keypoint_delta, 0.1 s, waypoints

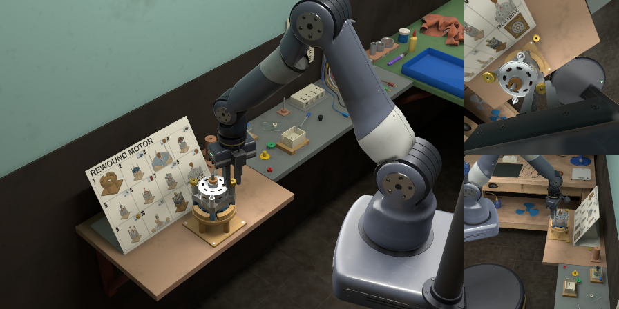R -8 1032 1213, 0 100 0, 89 0 46, 18. Base. Camera 1189, -1 62 79, 100 1 0

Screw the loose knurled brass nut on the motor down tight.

R500499501506501509495501486 B500500500
